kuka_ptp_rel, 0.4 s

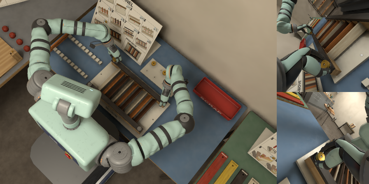R joints 88 42 -90 76 -112 128 -13, 458 -180 910, 0 0 -100, -96 -29 0, 21, tips 13 22 104, 20 56 105, 5 55 104. L joints 65 68 -68 102 127 -61 -36, 459 185 909, 1 1 -100, -4 100 1, 20, tips 13 -24 104, 20 -57 105, 6 -55 105. Torso joints 259. Base. Camera 6 -306 2305, 27 18 -95, 67 -74 5

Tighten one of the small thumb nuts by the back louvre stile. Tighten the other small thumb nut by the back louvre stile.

R: PTP_REL {A1 -14.88, A2 7.35, A3 21.19, A4 3.31, A5 9.03, A6 -13.01, A7 44.71}
R: GRIP(6.1)
R: SET_thumb({thumb_x -1.4, thumb_y -11.7, thumb_z 3.6})
R: SET_index({index_x 0.9, index_y 5.1, index_z 1.5})
R: SET_middle({middle_x 0.1, middle_y 2.7, middle_z 1.5})
L: PTP_REL {A1 5.77, A2 -12.74, A3 -0.69, A4 -17.43, A5 21.11, A6 -38.44, A7 -26.41}
L: GRIP(5.9)
L: SET_thumb({thumb_x 0.2, thumb_y 9.8, thumb_z 2.6})
L: SET_index({index_x 1.1, index_y -6.3, index_z 1.4})
L: SET_middle({middle_x 0.4, middle_y -4.3, middle_z 1.2})
